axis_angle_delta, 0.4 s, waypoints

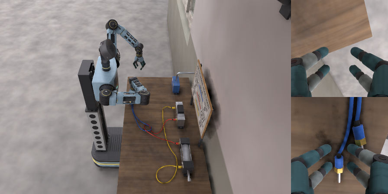R 250 82 868, 1 -3 -100, -99 -12 0, 26, tips 18 -21 131, 19 21 131, -19 21 131, -19 -21 131. L 291 381 1010, -1 0 -100, -92 39 0, 36, tips 19 26 131, 19 -26 131, -19 -26 131, -19 26 131. Base. Camera 345 -1311 2342, 1 69 -72, 100 1 1

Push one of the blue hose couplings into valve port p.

right position: 0.1 -0.6 -0.5; rotation: -0.95 0.26 0.19 0.1; gripper: 2.6; thumb: 0.0 -0.1 0.0; index: 0.0 0.0 0.0; middle: 0.0 0.1 0.1; ring: 0.0 0.0 0.0
left position: 0.0 0.0 0.0; gripper: 3.6; thumb: 0.0 0.0 0.0; index: 0.0 0.0 0.0; middle: 0.0 0.0 0.0; ring: 0.0 0.0 0.0
base: 0.0 0.0 0.0
